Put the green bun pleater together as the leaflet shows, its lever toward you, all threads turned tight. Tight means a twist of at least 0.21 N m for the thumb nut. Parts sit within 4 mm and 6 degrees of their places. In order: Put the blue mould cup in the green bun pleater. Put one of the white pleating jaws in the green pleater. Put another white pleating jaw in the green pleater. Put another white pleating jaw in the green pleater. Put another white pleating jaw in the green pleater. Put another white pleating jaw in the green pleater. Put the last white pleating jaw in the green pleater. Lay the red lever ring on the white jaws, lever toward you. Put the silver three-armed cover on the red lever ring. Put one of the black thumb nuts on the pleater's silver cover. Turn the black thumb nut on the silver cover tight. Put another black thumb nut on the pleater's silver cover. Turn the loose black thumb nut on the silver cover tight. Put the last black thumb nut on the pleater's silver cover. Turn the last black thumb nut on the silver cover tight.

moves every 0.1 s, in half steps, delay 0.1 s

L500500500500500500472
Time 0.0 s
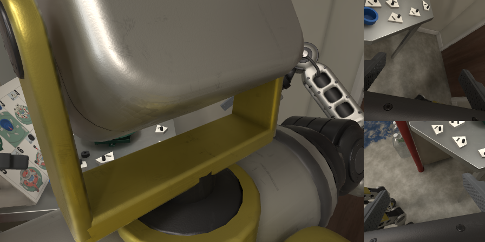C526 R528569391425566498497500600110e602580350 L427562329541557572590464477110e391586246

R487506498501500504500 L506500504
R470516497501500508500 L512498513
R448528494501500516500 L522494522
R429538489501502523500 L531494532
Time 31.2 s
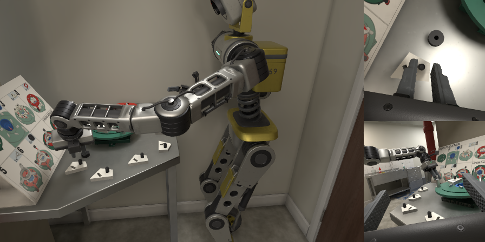C526 R495595512443475422420495560110e597602544 L412617423482587545593500537021e494567391

L498508501
L497520503
L495528504
L497526503
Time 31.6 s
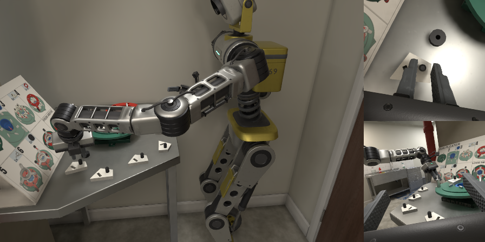C526 R495595512443475422420495560110e597602544 L412620423482588545593500537021e493568391

L498522501
L500520500
L500514500
L500506500
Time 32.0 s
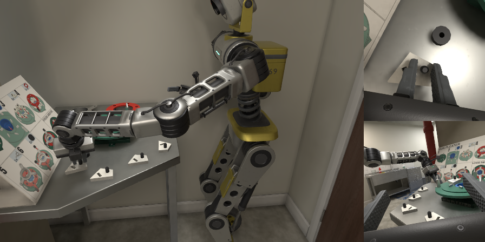C526 R495595512443475422420495560110e597602544 L411625424482588545593500537021e493570393

hold
hold
L500500500500500500479
hold
hold
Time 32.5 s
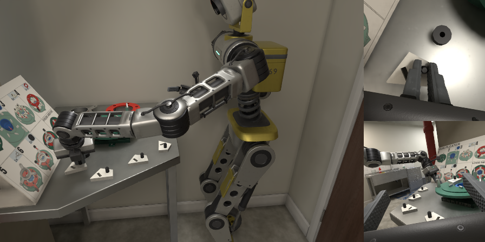C526 R495595512443475422420495560110e597602544 L411626424482588545593500537011e493570393

hold
L500490500
L501472502500496500500
L499460509501486502500
L496460520500474500500
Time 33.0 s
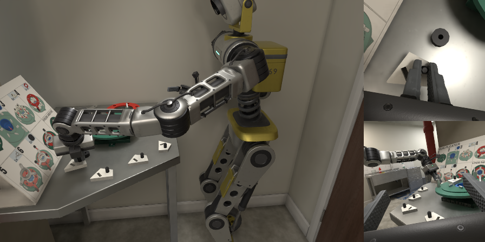C526 R495595512443475422420495560110e597602544 L411621425480587544591500541011e494569391

L495464531500468500500
L494466535500466500500
L497468537500464500500
L497470537502462499500
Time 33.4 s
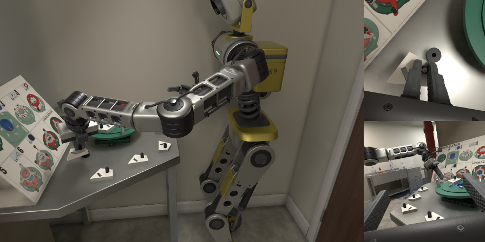C526 R495595512443475422420495560110e597602544 L410614431471588538580500560011e495567388

L498472539502462499500
L496472539500464500500
L496474541500464500500
L498476540500462500500
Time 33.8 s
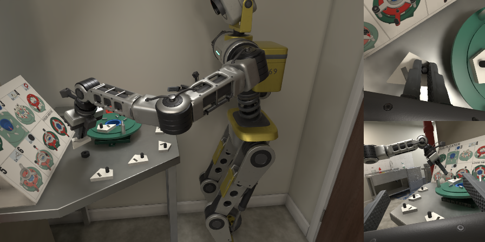C526 R495595512443475422420495560110e597602544 L410607440460587528557500582011e494564389

L498474540500462500500
L498476540500464500500
L496478541500464500500
L498480540500462500500
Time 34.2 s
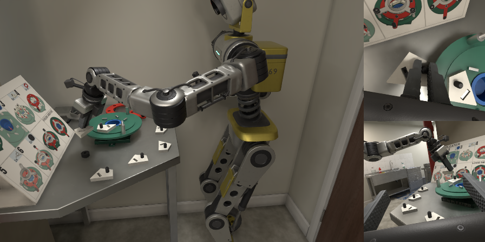C526 R495595512443475422420495560110e597602544 L409602448454587517536501593011e491563393

L499482542500462500500
L499482542500462500500
L499484542500464500500
L499486544500464500500
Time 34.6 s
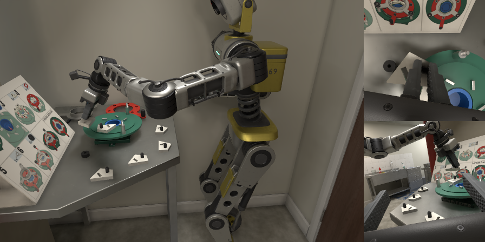C526 R495595512443475422420495560110e597602544 L409598458451587503508501600011e485561402

L499490544500462500500
L499494544500462500500
L501502544500464500500
L503512543500464500500
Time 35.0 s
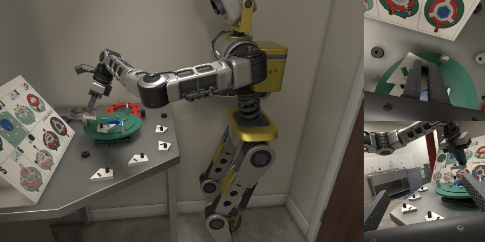C526 R495595512443475422420495560110e597602543 L409596467453587489479501598011e480559415

L503524535500464500500
L502536525500466500500
L502540512500470500500
L501534504500478500500
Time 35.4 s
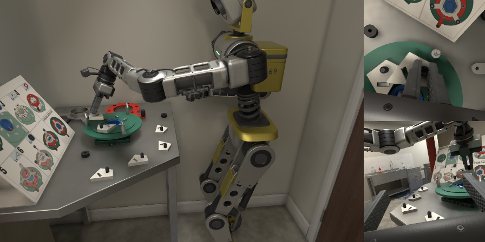C526 R495595512443475422420495560110e597602543 L410603474457587477454501589011e478560429

L501522502502488499500
L500510500
hold
hold
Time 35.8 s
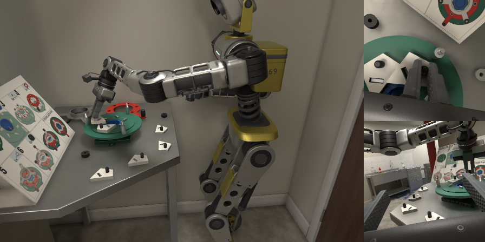C526 R495595512443475422420495560110e597602543 L410607474459588474447500585011e478562433

hold
L499504503
L497508505501502502500
L497510505
L498510501
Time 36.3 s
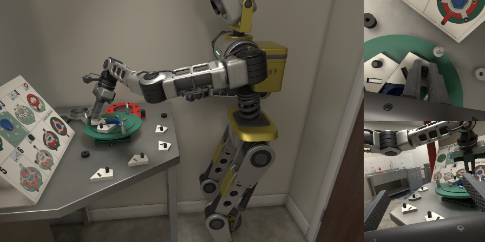C526 R495595512443475422420495560110e597602544 L409608475458587475448500585011e478562433

L500512500
L500512500
L500510500
L500508500
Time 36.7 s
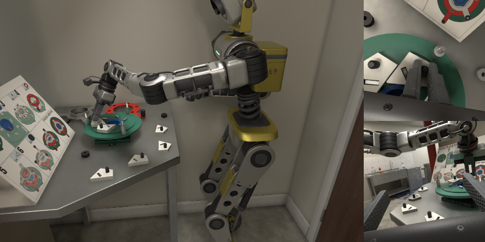C526 R495595512443475422420495560110e597602544 L409610475458587475448500585011e479563434

L500506500
hold
hold
L500502500500500500510
hold
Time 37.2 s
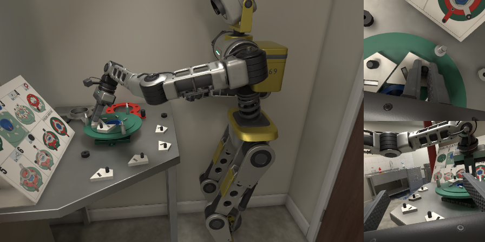C526 R495595512443475422420495560110e597602544 L409611475458587475448500585011e479564434

hold
hold
L504488499
L511464494
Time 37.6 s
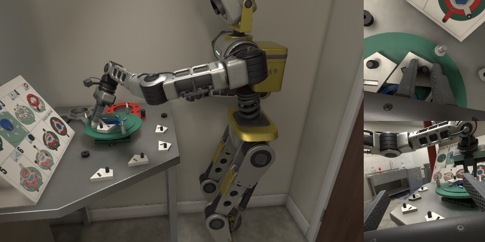C526 R495595512443475422420495560110e597602544 L409611475458587475448500585021e479564433

L519454475500508500500
L530462442499520498500
L536476415501528497500
L539490404501532497500
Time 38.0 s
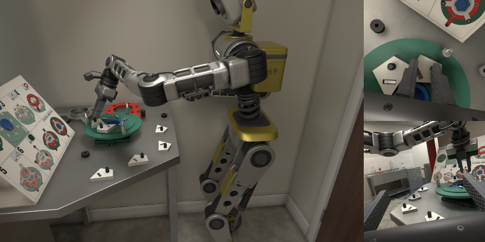C526 R495595513443475422420495560110e597602544 L413603469457587478454500589021e479562423

L540500401501532496500
L542504402501532496500
L542508402501532496500
L540512403501532496500
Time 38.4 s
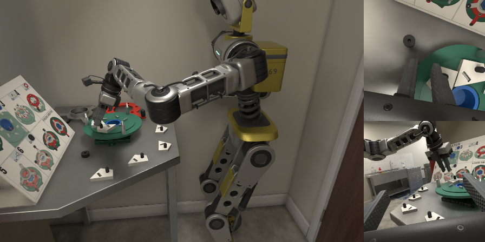C526 R495595512443475422420495560110e597602544 L422602448455589489477500597021e489563395

L541518405499532496500
L541522405499532496500
L540530408501532496500
L537540413501532497500
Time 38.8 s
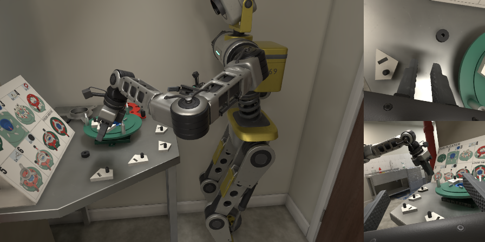C526 R495595512443475422420495560110e597602544 L431606426456590500502500600021e507562376

L529546432499526498500
L518548463497518499500
L508540485499512498500
hold
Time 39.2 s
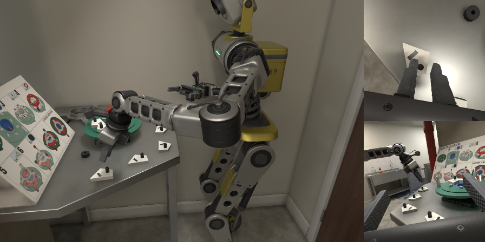C526 R495595512443475422420495560110e597602544 L437615412458590509521500598021e520561367

hold
hold
hold
hold
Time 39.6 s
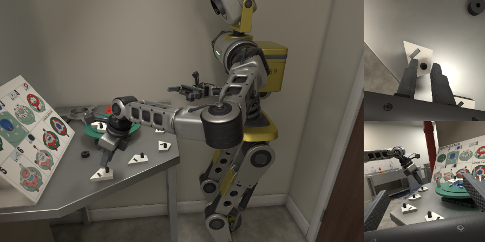C526 R495595512443475422420495560110e597602544 L438618411459591510523500597021e521562367

L497514503
L495528504500502500500
L496530501
L500524500
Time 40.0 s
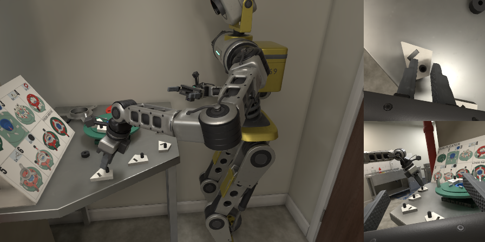C526 R495595512443475422420495560110e597602544 L437621412459591510524500597021e520563368

L501520502
L500518500
L500512500
hold
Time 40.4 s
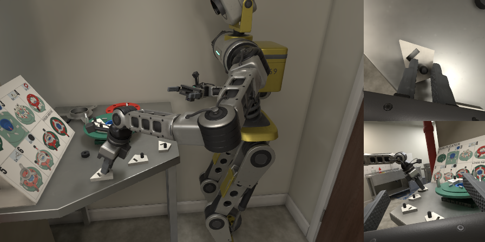C526 R495595512443475422420495560110e597602544 L437626412459591510524500597021e520565368

hold
hold
L500498500500500500479
hold
hold
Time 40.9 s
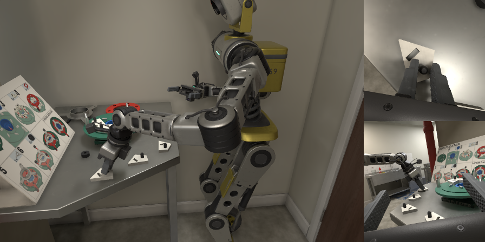C526 R495595512443475422420495560110e597602544 L437626412459591510524500597011e520565368

hold
L499488498
L500464500
L499438509
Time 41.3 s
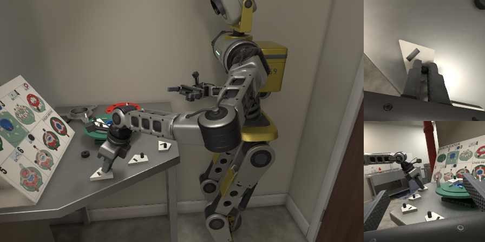C526 R495595512443475422420495560110e597602544 L437624412459591510524500597011e520565368

L500418525500502500500
L498414545e473476509
L496422566500502500500e459480517
L495436582500504500500
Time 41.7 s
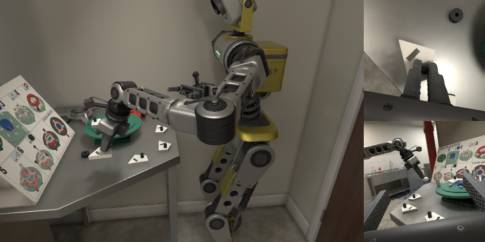C526 R495595512443475422420495560110e597602543 L437604421459590511525500597011e515559370

L496450592
L496462598500502500500
L495472602500502500500
L494482605500502500500
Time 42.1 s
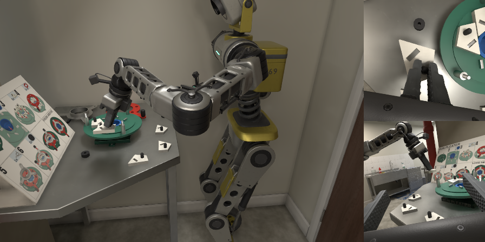C526 R495595512443475422420495560110e597602543 L436595442459591511527500596011e501559380

L494490607500504500500
L496496606
L496502604500502500500
L494508605
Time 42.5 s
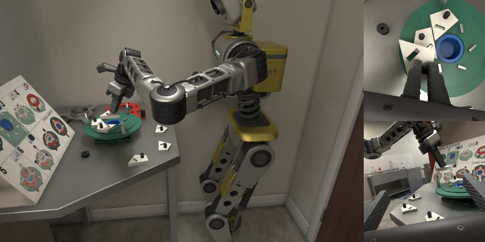C526 R495595512443475422420495560110e597602543 L435594463460591512529500596011e491559392

L494514605501504502500e459500582
L497524602
L496536594
L498544572502502499500
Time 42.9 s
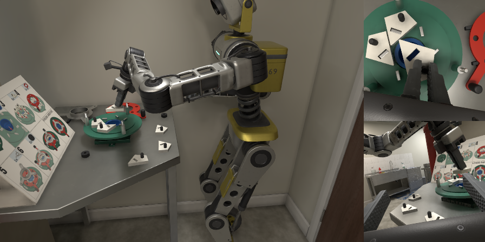C526 R495595512443475422420495560110e597602543 L434598486459591512531501595011e482560410

L499546542
L499536517500502500500
L499518504
hold
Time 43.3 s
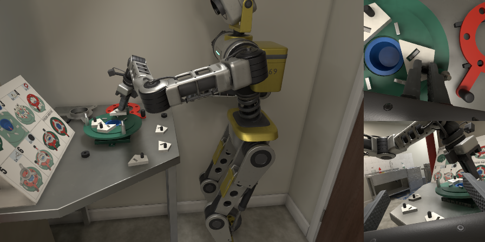C526 R495595512443475422420495560110e597602544 L433607494460591513532501595011e480564419

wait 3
L500502500500502500500
L498504501
L498508501502502499500
L500510500
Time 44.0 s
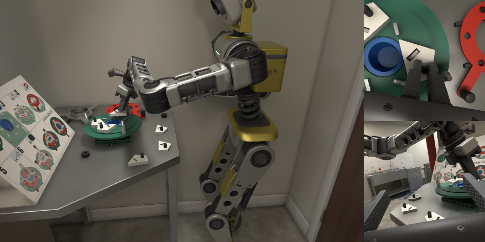C526 R495595512443475422420495560110e597602544 L433608494460591513533500594011e480565419

L500512500
L500512500
L500512500
L500510500
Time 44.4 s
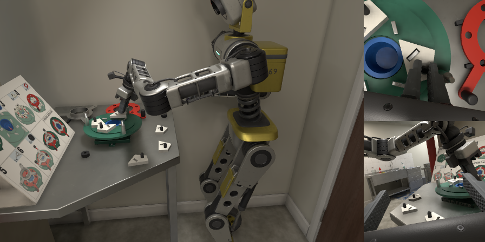C526 R495595512443475422420495560110e597602544 L433610494460591514533500594011e481566419

hold
hold
L500502500500500500510
hold
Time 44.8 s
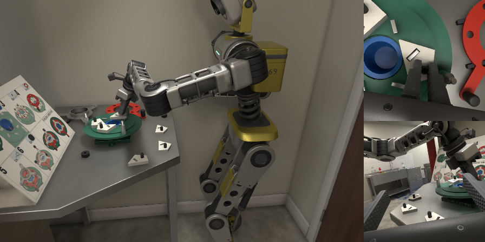C526 R495595512443475422420495560110e597602544 L433611494460591514533500594011e481567419

hold
hold
L500496500
L503480495
L510462486500502500500
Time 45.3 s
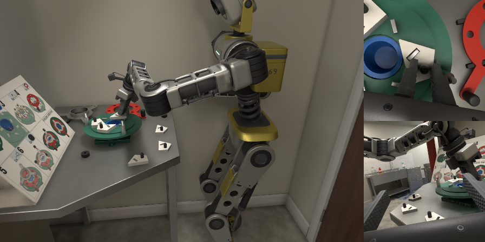C526 R495595512443475422420495560110e597602544 L433611494460591514533500594021e481567419

L532462469500512500500
L552472452499522498500
L567488441497530497500
L572504437497532497500
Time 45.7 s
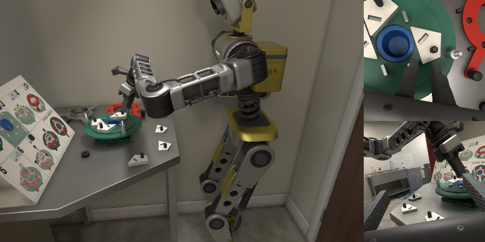C526 R495595512443475422420495560110e597602544 L442603486463591519544500590021e483564410

L575514434499532496500
L575516434499532496500
L575516434497534497500
L576520436497534497500
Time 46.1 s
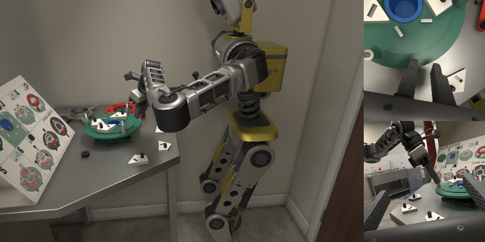C526 R495595512443475422420495560110e597602544 L458606471470592525565500576021e493565391

L574522436497532497500
L572526435497532497500
L570528438497532497500
L564530444497530497500
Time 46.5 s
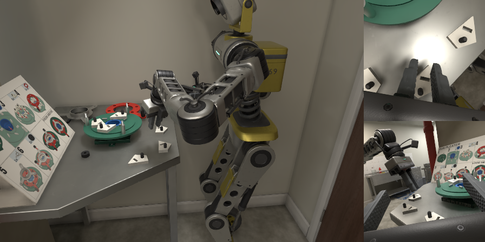C526 R495595512443475422420495560110e597602544 L474611457478593530582501558021e509564375

L546534460499522498500
L524534478499514498500
L510520491497508499500
hold
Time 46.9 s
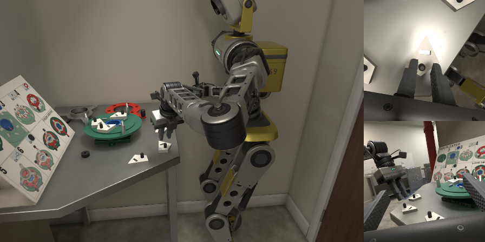C526 R495595512443475422420495560110e597602544 L483618449484593532589500545021e522562367

L500500500500500500500
hold
hold
L498514501
L498526501e498502501
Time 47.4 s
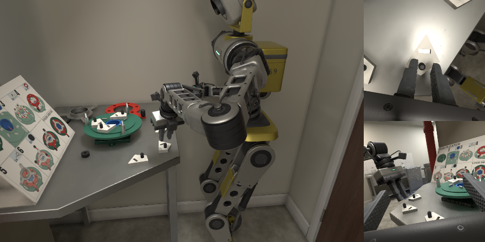C526 R495595512443475422420495560110e597602544 L483618449484593532589500545021e522562367

L498528501
L498524501
L500522500502502499500
L500516500
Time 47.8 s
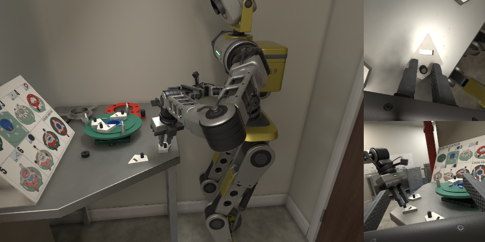C526 R495595512443475422420495560110e597602543 L482624450484593532590500544021e521564367

L500510500
hold
L500500500
hold
L500500500498500501479
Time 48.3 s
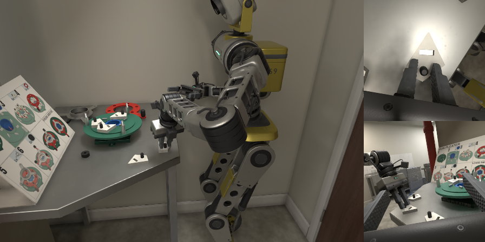C526 R495595512443475422420495560110e597602543 L482626450485593533590499544021e522564367

L500500500
hold
hold
L500496500
L500478500500498500500
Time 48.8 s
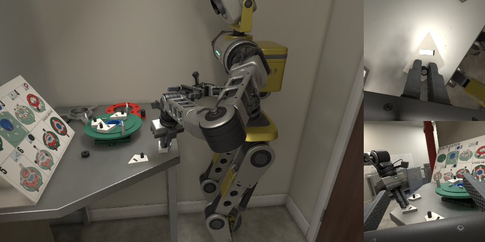C526 R495595512443475422420495560110e597602543 L482626450484593532590500544010e521565367

L495458504500494500500
L480444515500486500500
L462438531500480500500
L444444543500476500500
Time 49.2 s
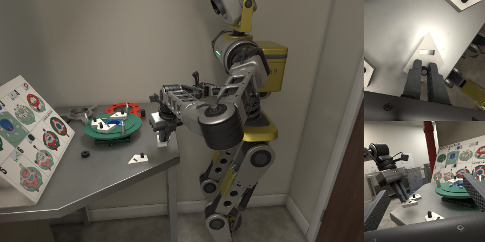C526 R495595512443475422420495560110e597602543 L481618451483593531587500549010e519563368

L435454552500474500500
L430464556501472502500
L428472557501472502500e426498565
L426476557500474500500e431492568
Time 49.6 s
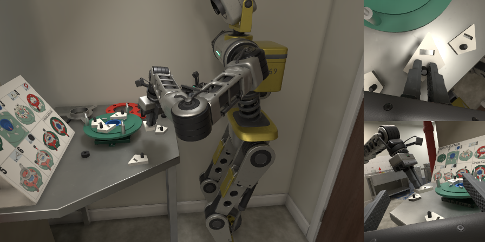C526 R495595512443475422420495560110e597602543 L465607463476593526574500567010e499563383

L427482559500474500500e438494570
L428492559501474502500
L435500552501476502500
L453512536501482502500
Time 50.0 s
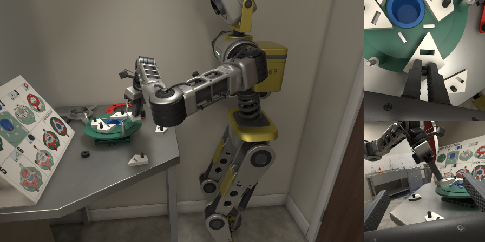C526 R495595512443475422420495560110e597602543 L451604475472594522561500579010e489562395

L473522519500490500500
L490518507500496500500
hold
L500500500
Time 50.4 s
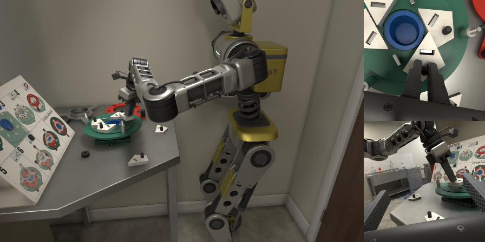C526 R495595512443475422420495560110e597602544 L444607480470594519554500584010e485564403

hold
hold
L498504501503500501500
L498508501
L498510501
